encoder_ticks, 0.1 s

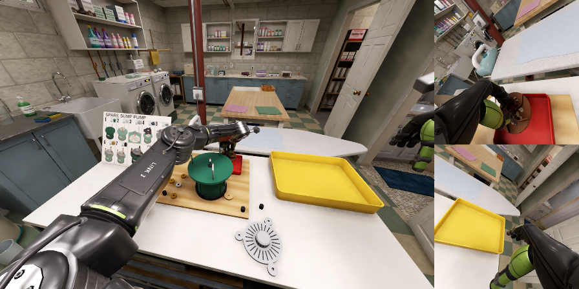R joints 119 44 -93 84 -96 81 -137, 578 -240 1209, -1 0 -100, 100 -4 -1, 96, tips 15 -12 123, 21 106 124, 4 106 125, -13 107 122, -28 104 102. L joints 93 18 -112 43 68 -72 84, 701 286 952, 0 4 -100, -63 -78 -3, 14, tips 15 -32 124, 24 -60 125, 5 -61 126, -10 -43 56, -22 -42 51. Torso joints 434. Base. Camera 104 41 1423, 74 39 -55, 47 -88 0
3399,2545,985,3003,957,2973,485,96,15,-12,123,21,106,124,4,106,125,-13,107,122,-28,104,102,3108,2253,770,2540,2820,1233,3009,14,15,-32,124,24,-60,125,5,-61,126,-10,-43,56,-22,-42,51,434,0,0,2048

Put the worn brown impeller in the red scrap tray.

3399,2545,985,3003,957,2973,485,96,15,-12,123,21,106,124,4,106,125,-13,107,122,-28,104,102,3108,2257,768,2559,2815,1229,3024,0,16,-53,117,22,-51,122,5,-50,121,-11,-43,55,-21,-41,51,434,0,0,2048
